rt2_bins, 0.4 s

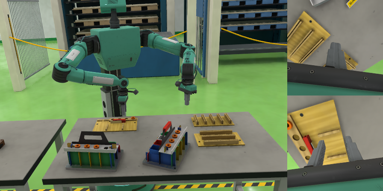R 437 -149 140, 0 -1 -100, 82 -58 1, 43. L 740 135 231, -1 -2 -100, -100 -7 1, 0. Base. Camera 1870 -774 815, -83 45 -34, 49 87 -5

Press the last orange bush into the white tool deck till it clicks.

0 82 179 101 129 127 130 155 128 128 128 128 128 128 255 128 128 128
